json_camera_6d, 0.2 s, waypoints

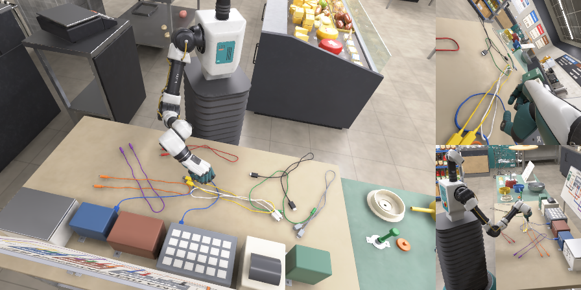R -62 152 965, 4 85 53, 97 9 -22, 6, tips 17 32 106, 18 62 108, 6 43 74, -10 41 66, -22 39 59. Base. Camera 910, 7 -65 -75
{"arm": {"position": [-0.062, 0.152, 0.965], "rotation": [0.231, -0.522, 0.821, 0.972, 0.085, -0.219], "gripper": 0.006, "thumb": [0.017, 0.032, 0.106], "index": [0.018, 0.062, 0.108], "middle": [0.006, 0.043, 0.074], "ring": [-0.010, 0.041, 0.066], "little": [-0.022, 0.039, 0.059]}, "base": [0.000, 0.000, 0.000]}

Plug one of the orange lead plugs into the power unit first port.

{"arm": {"position": [-0.172, 0.163, 0.946], "rotation": [0.440, -0.430, 0.788, 0.896, 0.276, -0.349], "gripper": 0.006, "thumb": [0.018, 0.032, 0.106], "index": [0.018, 0.062, 0.108], "middle": [0.006, 0.043, 0.074], "ring": [-0.010, 0.040, 0.066], "little": [-0.021, 0.039, 0.058]}, "base": [0.000, 0.000, 0.000]}
